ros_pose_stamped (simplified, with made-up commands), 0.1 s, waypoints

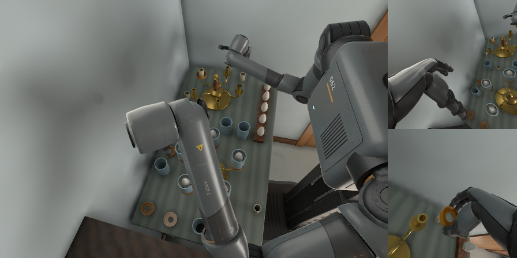R 295 -609 170, 0 0 -100, -37 -93 0, 51, tips 16 12 124, 27 79 124, 6 79 125, -13 42 57. L 559 48 524, 0 -1 -100, -62 78 -1, 96, tips 17 13 122, 29 -106 123, 6 -107 125, -13 -40 67. Base. Camera 394 319 1018, 12 -51 -86, -99 -9 -8
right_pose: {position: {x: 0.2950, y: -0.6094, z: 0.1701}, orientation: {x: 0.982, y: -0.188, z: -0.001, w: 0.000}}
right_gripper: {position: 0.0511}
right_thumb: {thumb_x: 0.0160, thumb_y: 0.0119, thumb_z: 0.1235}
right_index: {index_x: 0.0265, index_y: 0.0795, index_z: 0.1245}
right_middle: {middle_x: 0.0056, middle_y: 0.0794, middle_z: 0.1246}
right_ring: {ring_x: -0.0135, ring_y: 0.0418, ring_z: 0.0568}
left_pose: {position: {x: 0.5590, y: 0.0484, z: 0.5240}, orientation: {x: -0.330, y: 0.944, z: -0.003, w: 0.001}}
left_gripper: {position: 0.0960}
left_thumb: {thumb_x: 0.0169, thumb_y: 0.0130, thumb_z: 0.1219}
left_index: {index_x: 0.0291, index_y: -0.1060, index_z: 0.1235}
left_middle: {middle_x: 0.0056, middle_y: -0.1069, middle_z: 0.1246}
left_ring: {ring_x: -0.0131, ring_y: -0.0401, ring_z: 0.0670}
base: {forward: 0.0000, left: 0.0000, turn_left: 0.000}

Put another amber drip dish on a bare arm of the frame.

right_pose: {position: {x: 0.3370, y: -0.6035, z: 0.1847}, orientation: {x: 0.946, y: -0.324, z: -0.002, w: 0.002}}
right_gripper: {position: 0.0367}
right_thumb: {thumb_x: 0.0176, thumb_y: 0.0313, thumb_z: 0.1213}
right_index: {index_x: 0.0256, index_y: 0.0691, index_z: 0.1233}
right_middle: {middle_x: 0.0056, middle_y: 0.0697, middle_z: 0.1225}
right_ring: {ring_x: -0.0132, ring_y: 0.0408, ring_z: 0.0580}
left_pose: {position: {x: 0.5590, y: 0.0485, z: 0.5240}, orientation: {x: -0.324, y: 0.946, z: -0.004, w: 0.003}}
left_thumb: {thumb_x: 0.0169, thumb_y: 0.0127, thumb_z: 0.1220}
left_ring: {ring_x: -0.0129, ring_y: -0.0402, ring_z: 0.0669}
